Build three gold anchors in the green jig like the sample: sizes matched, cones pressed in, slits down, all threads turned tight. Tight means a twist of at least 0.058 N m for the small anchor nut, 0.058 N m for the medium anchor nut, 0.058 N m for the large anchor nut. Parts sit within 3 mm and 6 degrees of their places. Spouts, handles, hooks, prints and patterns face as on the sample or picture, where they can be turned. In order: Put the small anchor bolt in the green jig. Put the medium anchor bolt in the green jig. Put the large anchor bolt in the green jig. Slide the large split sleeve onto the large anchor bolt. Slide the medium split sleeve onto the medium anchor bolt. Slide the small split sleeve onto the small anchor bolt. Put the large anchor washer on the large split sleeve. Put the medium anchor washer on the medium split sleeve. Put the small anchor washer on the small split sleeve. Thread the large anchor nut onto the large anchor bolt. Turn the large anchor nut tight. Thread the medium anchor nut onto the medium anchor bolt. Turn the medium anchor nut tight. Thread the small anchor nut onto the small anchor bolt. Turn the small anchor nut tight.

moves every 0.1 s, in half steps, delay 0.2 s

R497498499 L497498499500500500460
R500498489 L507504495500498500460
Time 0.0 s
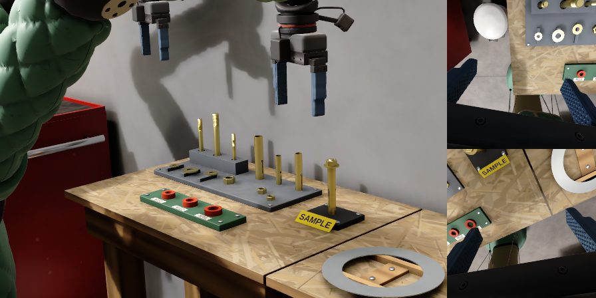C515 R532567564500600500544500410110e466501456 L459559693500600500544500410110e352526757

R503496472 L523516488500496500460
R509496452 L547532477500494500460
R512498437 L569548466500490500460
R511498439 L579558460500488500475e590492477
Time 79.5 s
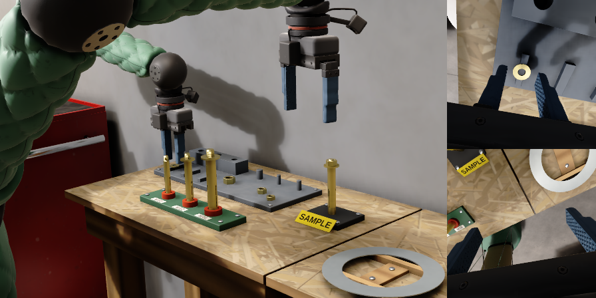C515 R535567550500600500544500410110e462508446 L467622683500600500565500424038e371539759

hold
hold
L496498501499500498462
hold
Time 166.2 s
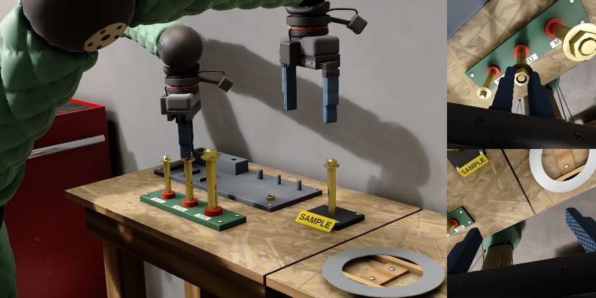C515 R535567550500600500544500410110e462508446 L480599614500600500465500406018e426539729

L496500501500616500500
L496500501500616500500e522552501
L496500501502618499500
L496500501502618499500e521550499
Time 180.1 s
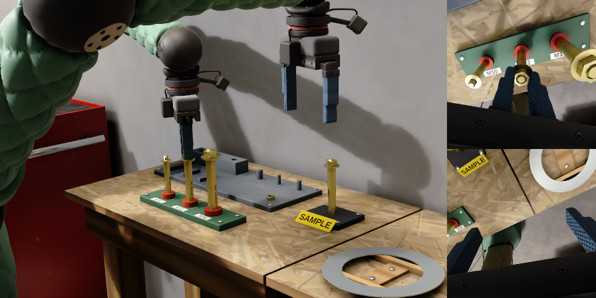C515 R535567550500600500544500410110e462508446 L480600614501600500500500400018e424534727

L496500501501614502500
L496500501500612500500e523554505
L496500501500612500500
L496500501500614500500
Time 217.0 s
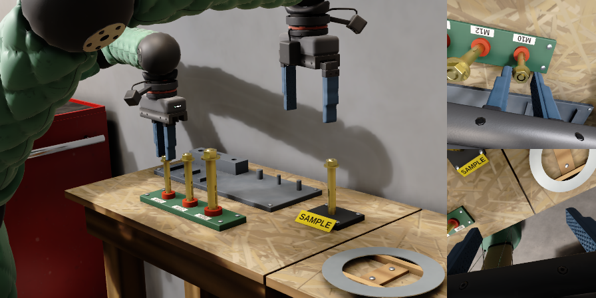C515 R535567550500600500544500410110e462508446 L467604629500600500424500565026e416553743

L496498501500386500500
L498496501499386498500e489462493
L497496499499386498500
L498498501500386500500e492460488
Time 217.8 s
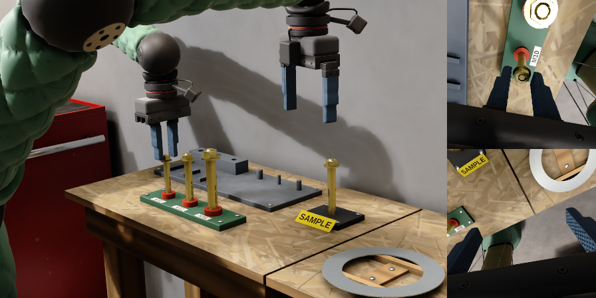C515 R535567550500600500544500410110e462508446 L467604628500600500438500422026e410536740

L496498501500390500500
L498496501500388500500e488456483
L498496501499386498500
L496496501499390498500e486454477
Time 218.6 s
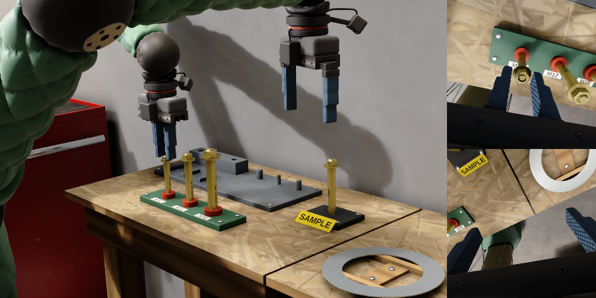C515 R535567550500600500544500410110e462508446 L467604629500600500581500441026e403515731

L496496501499432498500
hold
L496498501498496501500
L498498501498500501474
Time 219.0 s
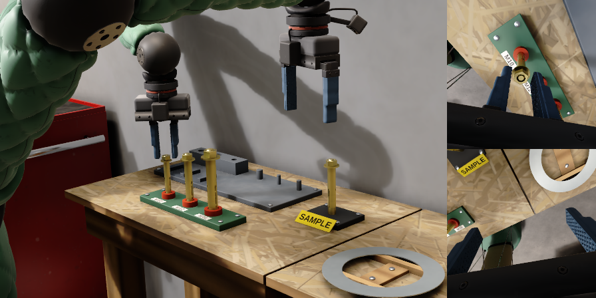C515 R535567550500600500544500410110e462508446 L467604629500600500600500498026e399507727

hold
hold
hold
L496498499500502500500
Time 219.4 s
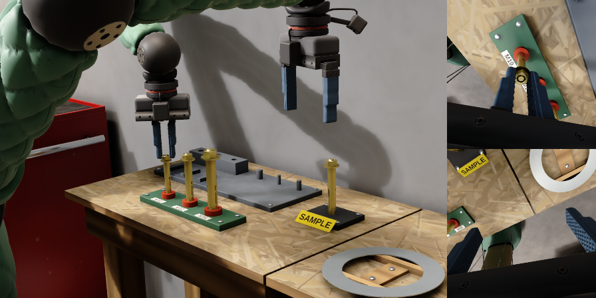C515 R535567550500600500544500410110e462508446 L467604629500600500600500498016e399508727

L498504501500512500500
L498510501500528500500
L496510501500560500500e523540517
L496512501500590500500e528554524
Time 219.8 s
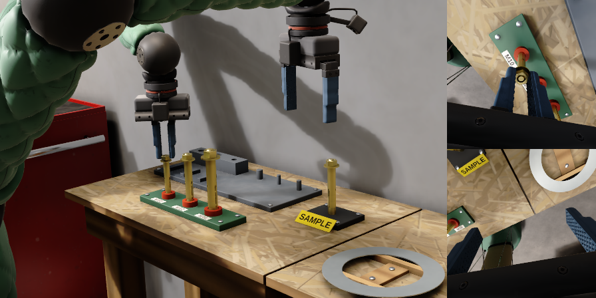C515 R535567550500600500544500410110e462508446 L467604628500600500600500493016e400509728

L496512501500608500500e529564530
L496510499498612501500e531568529
L496510499498612501500e530566526
L496510499501614502500e531566523
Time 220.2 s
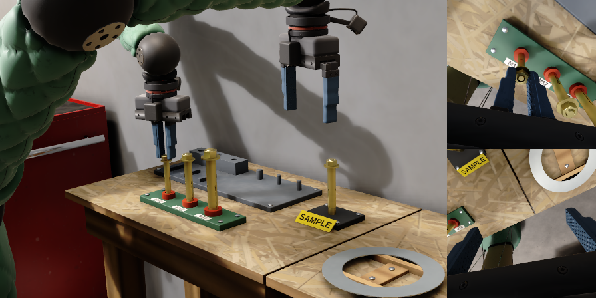C515 R535567550500600500544500410110e462508446 L468604629501600500576500435016e404519733

L496510499500612500500e530564519
L496510499500612500500e528562520
L494510502500610500500e526560519
L494510502500610500500e524560515
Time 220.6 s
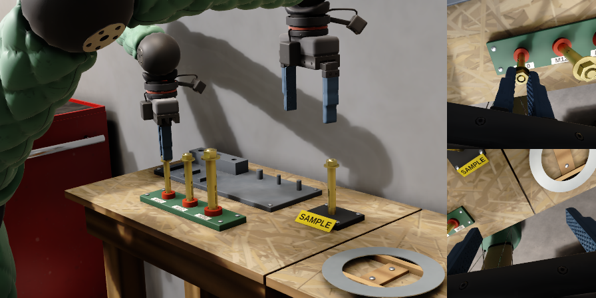C515 R535567550500600500544500410110e462508446 L468604628501600500506500400016e408529738

L494510502501610502500e524558513
L494510502501612502500e525556510
L496510501501612502500e525556510
L496510501500612500500e522554509
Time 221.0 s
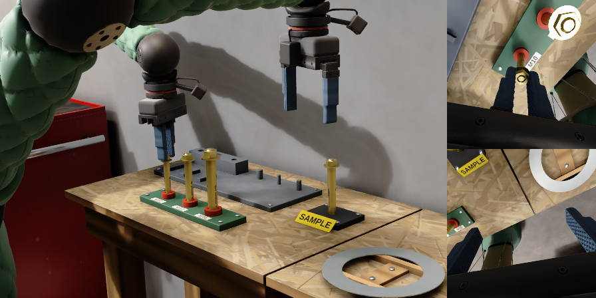C515 R535567550500600500544500410110e462508446 L468604628501600500434500424016e411539741

L497512503500612500500e522554507
L497512503502612499500e522554507
L497512503502612499500e521554505
L497512503500610500500e518552504
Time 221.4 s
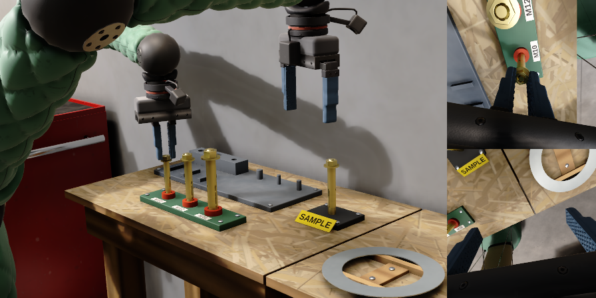C515 R535567550500600500544500410110e462508446 L467604628500600499400500494016e414547742

L497512503500612500500e518552504
L497510503500610500500e517550505
L499510503502612499500e518552504
L499512503502610499500e519550500
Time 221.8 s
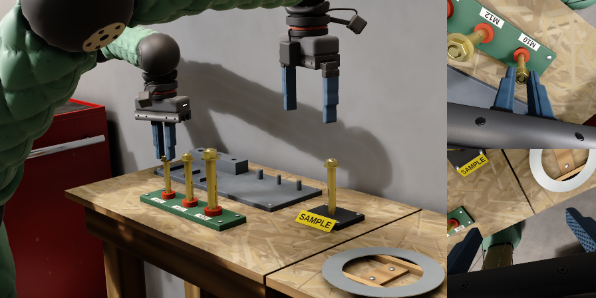C515 R535567550500600500544500410110e462508446 L467604628500600500425501567016e416555744

L499512503500612500500e515546501
L499512503500610500500
L499512503500612500500
L498510501500606500500e515546499
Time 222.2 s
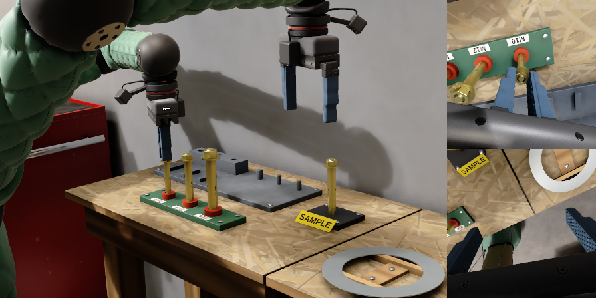C515 R535567550500600500544500410110e462508446 L467604628500600500494500600016e419563744

L498510501500568500500
hold
hold
hold
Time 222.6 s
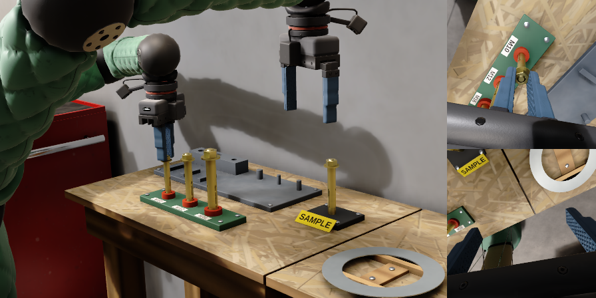C515 R535567550500600500544500410110e462508446 L467604629500600500551500586016e420567744

L498506501
L498502501500500500510
L498500501
hold
hold
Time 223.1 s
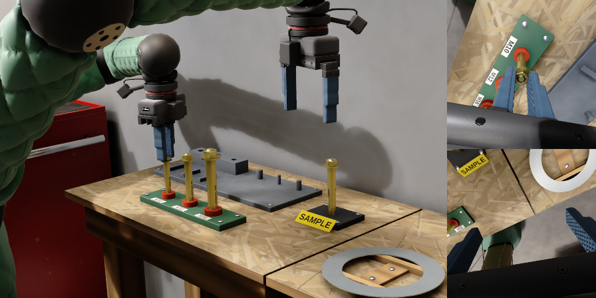C515 R535567550500600500544500410110e462508446 L467604629500600500551500586020e420567743

L496498501500494500500
L496496501500456500500
L496494501499414498500e492480503
L496494501499394498500e488466502
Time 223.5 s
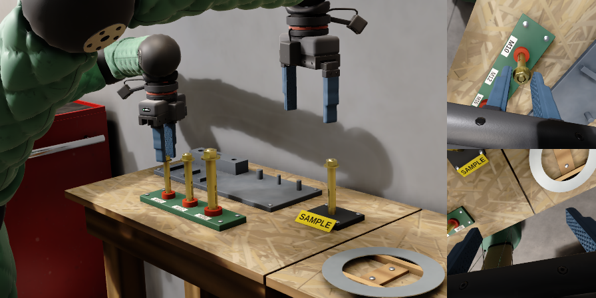C515 R535567550500600500544500410110e462508446 L467605628500600500541500591026e420566743

L496494501500388500500
L498496501500386500500e491468499
L498496501500386500500
L498496501500388500500e490466497
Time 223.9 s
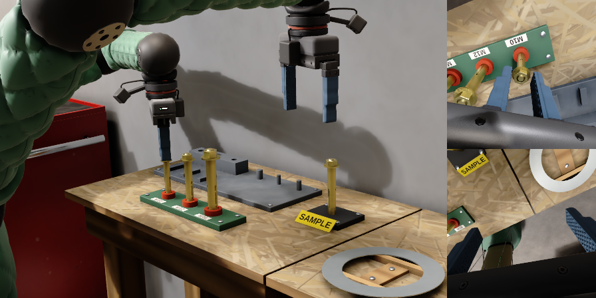C515 R535567550500600500544500410110e462508446 L467604629500600500464500593026e418558744

L498498501500386500500
L498498501500388500500e490464495
L496498501500390500500
L496496501499386498500e489462493
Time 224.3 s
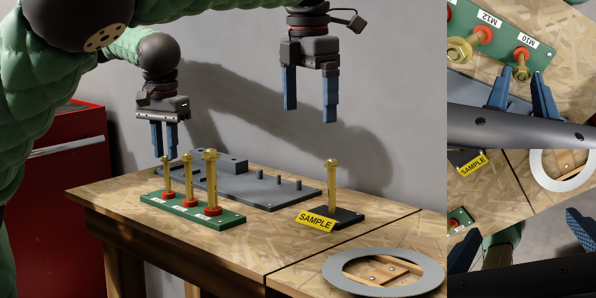C515 R535567550500600500544500410110e462508446 L467604629500600500408500540026e415551743

L496498501499386498500
L498498501500388500500e490462491
L498498501498388501500
L498496501500388500500e489458487
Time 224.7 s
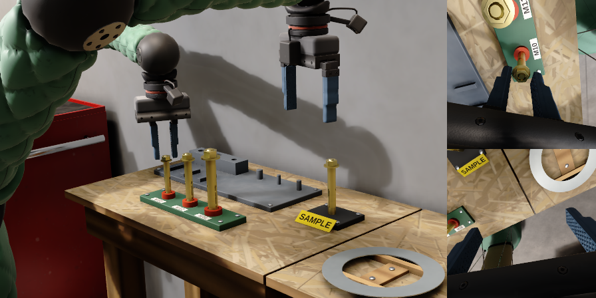C515 R535567550500600500544500410110e462508446 L467604629500600500408500461026e412542741

L496496499500388500500
L496496499500386500500e490456484
L496498501500388500500
L498498501500388500500e488456483
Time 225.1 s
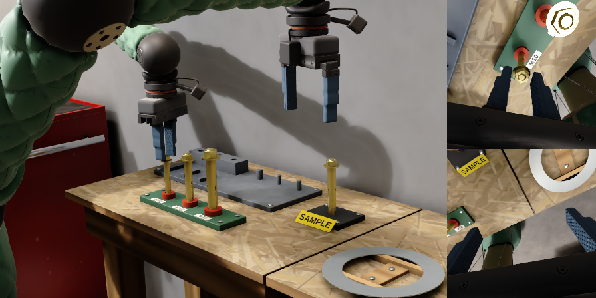C515 R535567550500600500544500410110e462508446 L467604628500600500464500407026e409532739

L498498501499390498500
L498496501499386498500e486454479
L496496501500388500500
L496496501500388500500e488450472
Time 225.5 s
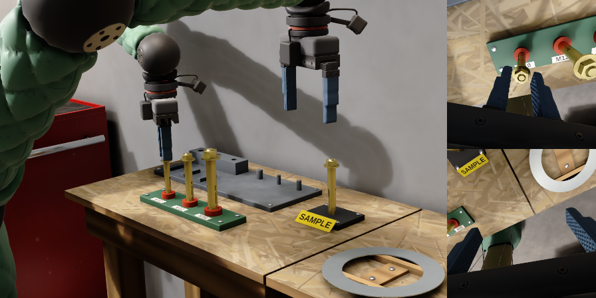C515 R535567550500600500544500410110e462508446 L467604628500600500543500410026e405522735

L498498501500388500500
L498498501499388498500e486448467
L498498501499394498500
L496496501500430500500
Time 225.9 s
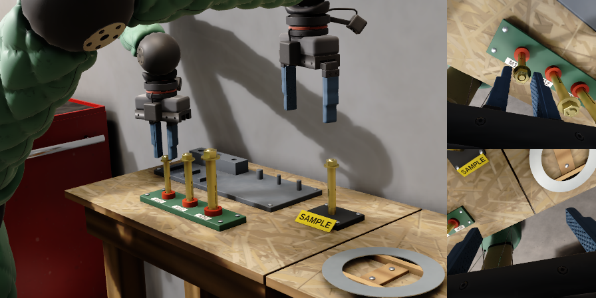C515 R535567550500600500544500410110e462508446 L467604628500600500595500468026e401511729

hold
hold
L499498503499500498474
L498498501
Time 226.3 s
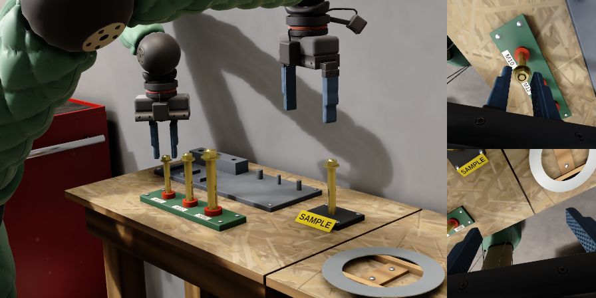C515 R535567550500600500544500410110e462508446 L467604629500600500600500498026e399506726

L496498499
hold
L496500499500502500500
L496504499500512500500e513510500
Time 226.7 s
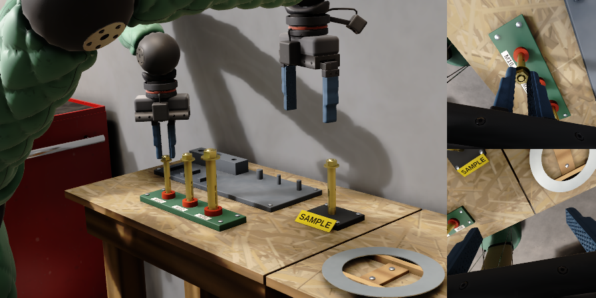C515 R535567550500600500544500410110e462508446 L467604629501600500600499498016e399506726

L496510499500528500500
L496512499500560500500
L496512499499590503500e531558527
L496512499499608503500e534566531
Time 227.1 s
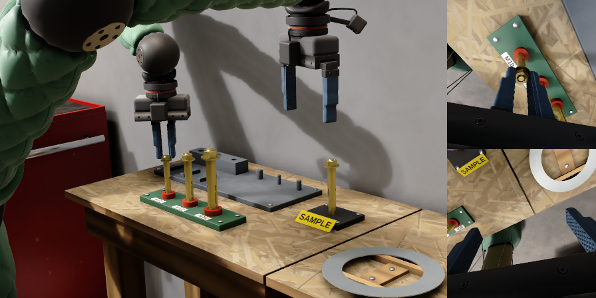C515 R535567550500600500544500410110e462508446 L467604629501600501598499478016e400509728

L496512499501612502500e533566529
L496512499500612500500e533566527
L496510499500610500500e529564524
L494510500501610502500e529562522
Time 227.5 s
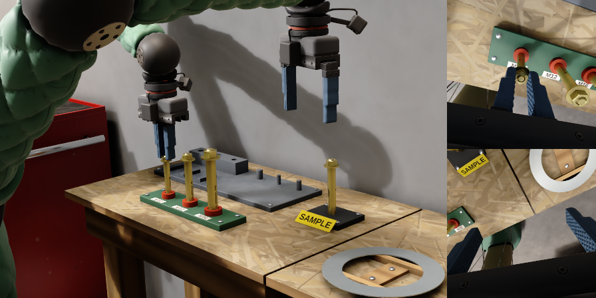C515 R535567550500600500544500410110e462508446 L468604629501600500555500416016e404520734

L494510500501610502500e528562520
L494510502501610502500e527560518
L494510502500608500500e525558517
L494510502501610502500e526558514
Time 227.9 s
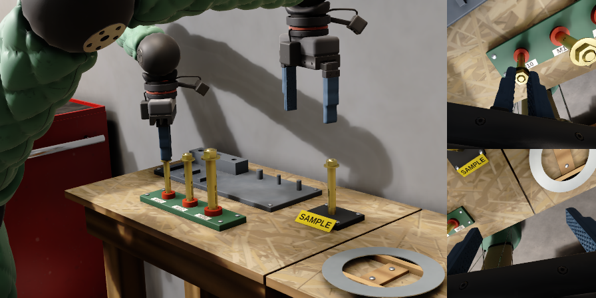C515 R535567550500600500544500410110e462508446 L468604628501600500480500402016e408530738

L494510502501610502500e525558512
L494510502501612502500e523556511
L495510504500610500500e522556509
L495510504500612500500e520554510
